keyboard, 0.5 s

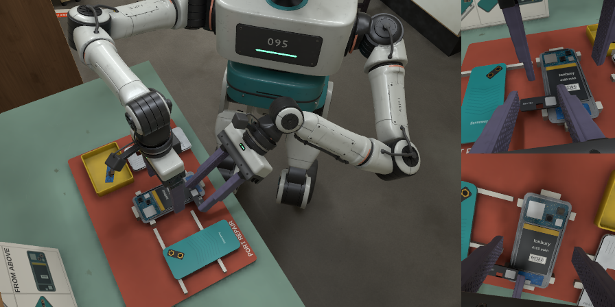R -132 806 454, 0 100 0, -58 0 82, 100. L -60 809 440, -70 60 -39, -49 0 87, 55. Camera 870, 1 83 56, 100 -1 0

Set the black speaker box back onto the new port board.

R> f1 e5 L> a11 f8 w41 x10
